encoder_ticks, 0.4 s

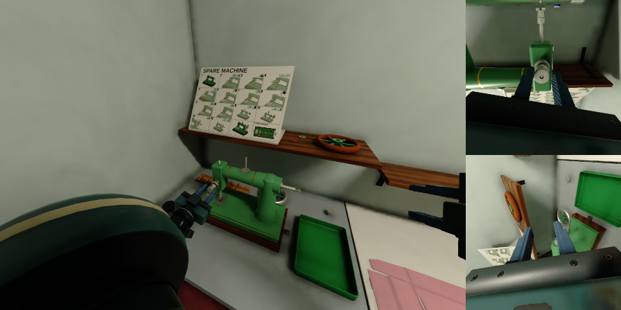R joints 66 29 -45 128 45 -87 -50, 475 -32 1155, 72 48 -50, -41 -29 -86, 37. L joints -33 3 34 134 31 -17 -24, 359 445 971, 94 33 -1, -32 92 24, 31. Torso joints 400. Base. Head 44 27. Camera 95 64 1357, 64 62 -46, 70 -72 0
2794,2379,1538,3502,2563,1061,1484,37,1668,2085,2440,3577,2403,1855,1780,31,400,0,0,2048,2551,2361

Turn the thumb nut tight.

2794,2378,1537,3502,2561,1060,1485,37,1707,2030,2469,3574,2539,1818,1909,16,400,0,0,2048,2551,2361
